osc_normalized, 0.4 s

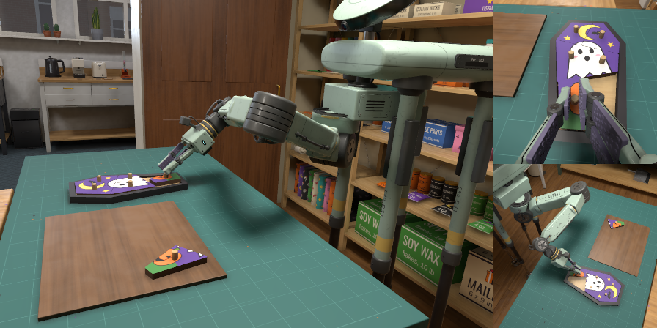R 693 -84 63, 74 22 -64, 29 -96 0, 11. Base. Camera 710 969 393, -22 -93 -29, -98 22 5

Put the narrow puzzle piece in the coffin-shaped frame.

[-0.005, 0.015, -0.045, 0.000, 0.000, 0.000, 1.00, 0.000, 0.000, 0.000]
